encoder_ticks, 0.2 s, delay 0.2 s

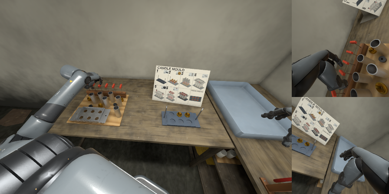R joints 2 89 6 130 74 -66 35, 515 -329 298, 0 -1 -100, 99 15 -1, 96, tips 17 -13 122, 29 106 123, 6 107 125, -18 107 121. L joints -18 56 29 109 49 -62 -12, 465 623 207, 11 36 -93, -99 7 -9, 27, tips 17 -16 124, 26 -76 125, 6 -44 75, -13 -40 67. Torso joints 629. Base. Head 27 45. Camera 123 37 647, 63 32 -70, 46 -89 0
2067,3065,2115,3527,2884,1302,2451,96,17,-13,122,29,106,123,6,107,125,-18,107,121,1838,2690,2373,3292,2605,1345,1909,27,17,-16,124,26,-76,125,6,-44,75,-13,-40,67,629,0,0,2048,2356,2556

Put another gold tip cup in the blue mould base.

2067,3066,2114,3527,2884,1302,2452,96,17,-13,122,29,106,124,6,107,125,-18,107,121,1847,2686,2378,3117,2674,1427,1770,27,17,-16,124,26,-77,125,6,-44,75,-13,-41,66,629,0,0,2048,2356,2556
